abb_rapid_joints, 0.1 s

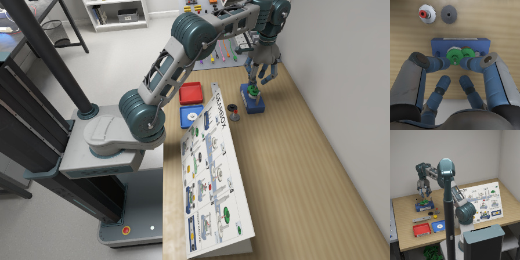R joints 10 -37 40 59 0 81 -19, 657 187 997, 0 0 -100, 70 71 0, 31, tips 0 -25 157, 25 0 158, 0 25 158, -25 0 157. Torso joints 580. Base. Camera 372 -467 1553, 1 61 -80, 99 -9 -5
MoveAbsJ [10.3,-36.8,40.4,58.6,-0.1,81.1,-18.7], vmax, fine, tool0;
g_MoveTo 31.0;
Set_thumb [0.0,-25.0,157.5];
Set_index [24.9,0.0,157.8];
Set_middle [0.0,24.9,157.6];
Set_ring [-25.2,0.0,157.2];
Set_torso [579.5];
Set_base [0.0,0.0,0.0];

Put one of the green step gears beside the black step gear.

MoveAbsJ [11.0,-37.7,41.4,60.3,0.3,78.4,-18.8], vmax, fine, tool0;
g_MoveTo 30.7;
Set_index [24.8,0.0,157.9];
Set_middle [0.0,24.8,157.6];
Set_ring [-25.8,0.0,157.2];
Set_base [0.1,0.0,0.0];
